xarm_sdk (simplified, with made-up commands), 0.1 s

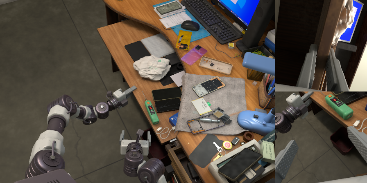R 456 275 740, 48 69 -54, 82 -57 0, 104. L 634 557 646, 99 13 0, 0 0 100, 18. Camera 146 -228 1833, 32 51 -80, 84 -54 0
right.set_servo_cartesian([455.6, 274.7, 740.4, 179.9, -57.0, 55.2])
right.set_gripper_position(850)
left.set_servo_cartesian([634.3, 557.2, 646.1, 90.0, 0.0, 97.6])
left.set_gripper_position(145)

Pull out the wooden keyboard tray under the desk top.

right.set_servo_cartesian([455.4, 274.4, 740.7, 179.9, -57.0, 55.1])
left.set_servo_cartesian([583.0, 562.9, 646.5, 90.1, 0.0, 97.2])
left.set_gripper_position(56)
